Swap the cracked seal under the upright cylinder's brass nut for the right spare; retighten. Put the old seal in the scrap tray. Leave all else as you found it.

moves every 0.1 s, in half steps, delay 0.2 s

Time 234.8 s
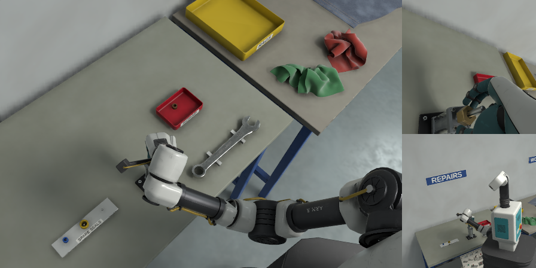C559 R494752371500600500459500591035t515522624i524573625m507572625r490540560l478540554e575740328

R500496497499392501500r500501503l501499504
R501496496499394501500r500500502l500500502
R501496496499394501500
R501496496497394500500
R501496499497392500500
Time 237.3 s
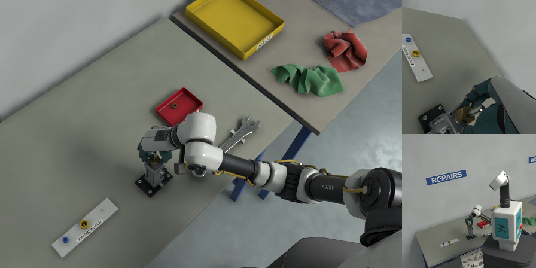C559 R495752371500600499409500542020t514529624i524565626m506563625r490541557l479541553e585740342

R498496496501620499500
R498498496501622499500t503515496r500501499
R498496496503600497500t501508498i499496499m500497499
R498496496503554497500t500501500i500501500m500501500r500499500
Rt500498500i500502500m500502500r500499501
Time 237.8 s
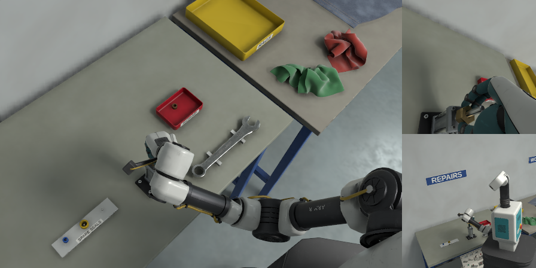C559 R495752371499600499489501599020t514528624i524564625m505563625r490542556l478542551e566736323

Rt501496500i500505500m500504500
R500496497500472500500t502494500i500507500m500507500r500500502l500499501
R500496497500424500500t502494500m500507500r500500504l500499503
R504498498499390499500t501497500m501504500r500499503l501498506
R506496500500380500500r500499506l500500504
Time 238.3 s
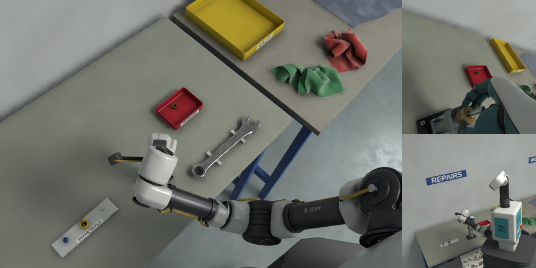C559 R494752371500600500489500599032t514523624i524570626m505569625r490541558l478541551e568738324

R504494498501382501500t500501500l500500502
R501496496500388500500r500500504l500500502
R501496496500394500500r500500502
R500496497499394501500r500500502
R500496497497394500500l500500502
